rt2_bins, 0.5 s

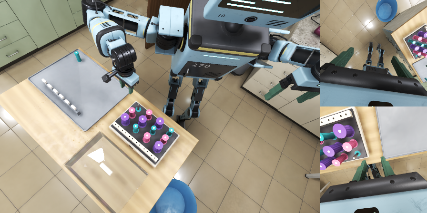R 265 -419 1037, 1 1 -100, -62 -79 -1, 41. L 412 129 1285, 0 0 -100, 0 -100 0, 110. Base. Camera 695 -343 1692, -46 11 -88, -1 99 13

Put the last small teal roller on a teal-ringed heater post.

0 67 55 128 127 129 128 153 128 128 128 128 128 128 0 128 128 128
